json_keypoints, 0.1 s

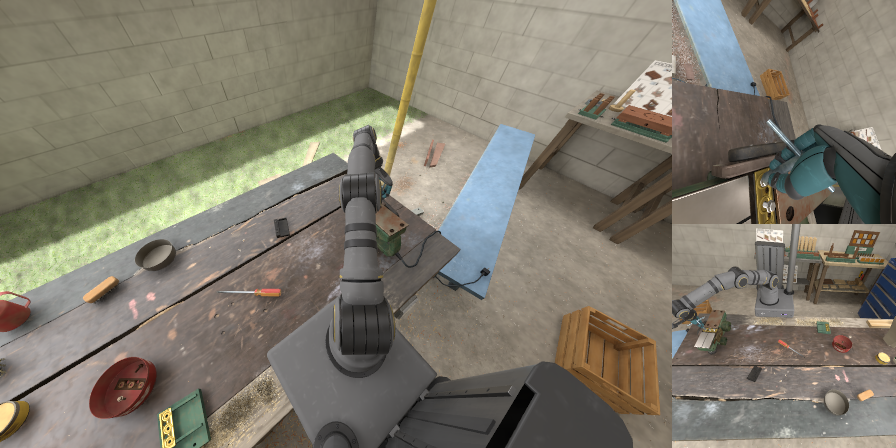R 374 -386 971, -3 27 -96, -87 -47 -11, 3, tips 13 30 104, 20 45 106, 5 46 105. Base. Head -38 52. Camera -1 111 1559, 49 -39 -78, -62 -78 0
{"arm": {"points": [377.2, -418.3, 1086.1, 384.0, -380.3, 971.9, 364.3, -391.0, 969.4], "thumb": [12.5, 30.2, 103.9], "index": [20.0, 44.9, 105.7], "middle": [5.0, 45.8, 105.2]}, "base": [0.0, 0.0, 0.000], "head": [-0.669, 0.899]}

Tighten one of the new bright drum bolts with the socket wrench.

{"arm": {"points": [377.3, -414.8, 1084.4, 383.1, -377.5, 970.0, 365.6, -387.0, 967.8], "thumb": [13.7, 40.0, 100.7], "index": [18.4, 38.7, 103.4], "middle": [4.5, 41.6, 102.9]}, "base": [0.2, 0.0, 0.000], "head": [-0.667, 0.899]}
